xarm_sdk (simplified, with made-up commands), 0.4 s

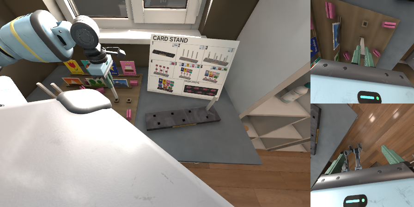R 375 -270 287, 1 1 -100, -1 -100 -1, 110. L 345 429 146, 0 0 -100, -80 -59 0, 11. Base. Head 38 54. Camera 191 45 481, 46 36 -81, 61 -79 0
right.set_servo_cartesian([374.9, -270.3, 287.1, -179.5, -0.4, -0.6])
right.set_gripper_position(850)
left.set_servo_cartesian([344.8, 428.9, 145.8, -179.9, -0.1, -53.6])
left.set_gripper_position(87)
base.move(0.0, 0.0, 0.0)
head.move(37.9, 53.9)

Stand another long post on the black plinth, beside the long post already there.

right.set_servo_cartesian([375.0, -270.4, 286.8, -179.5, -0.4, -0.6])
left.set_servo_cartesian([383.1, 352.8, 159.3, -180.2, -0.1, -51.7])
left.set_gripper_position(2)
base.move(-0.1, -0.1, 0.0)
